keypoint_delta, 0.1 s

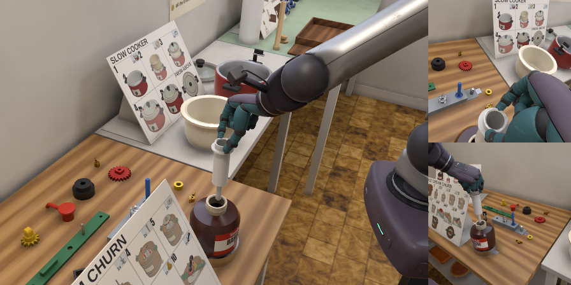R 57 483 718, -33 94 -9, -27 0 96, 16, tips 15 26 124, 15 69 125, 6 45 62, -10 43 56, -22 41 51. Base. Camera 795, 4 56 83, 100 -7 0

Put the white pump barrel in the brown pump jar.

R501539498493499516501499486t501513497i502486496m500500500r500500500l501499501
